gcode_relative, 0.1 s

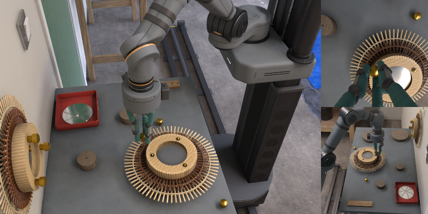R 487 354 137, 0 -1 -100, -42 -91 1, 20. Camera 544 1011 886, -12 -71 -69, -99 16 0

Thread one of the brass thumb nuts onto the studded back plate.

G91 G1 X-7.1 Y9.9 Z-0.5 A0.1 B-0.1 C7.7 S11.3
